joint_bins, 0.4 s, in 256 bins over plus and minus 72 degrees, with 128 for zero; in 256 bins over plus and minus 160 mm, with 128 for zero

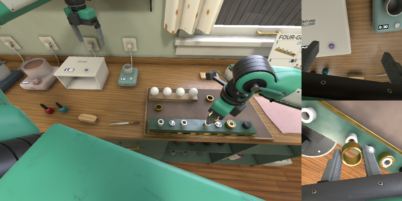R joints 90 42 -81 131 -85 97 30, 409 -136 980, 1 0 -100, 86 -52 1, 35. L joints 127 66 -112 93 105 -102 26, 555 468 1119, 0 0 -100, 0 -100 0, 110. Torso joints 582. Base. Camera 125 25 1365, 58 20 -79, 32 -95 0

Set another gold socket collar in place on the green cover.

124 128 123 129 121 124 128 59 128 128 128 128 128 128 128 255 128 128 128 128
